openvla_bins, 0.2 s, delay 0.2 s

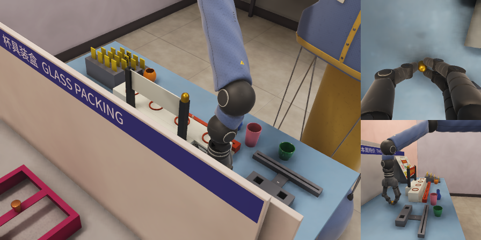R 90 218 1155, -6 75 66, 65 -47 59, 10, tips 0 -17 176, 15 15 177, -15 16 178. Base. Camera 942, 6 -75 -65

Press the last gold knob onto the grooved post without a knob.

115 107 107 128 128 128 0 128 128 128 128 128 128 128 128 128 128 128 128
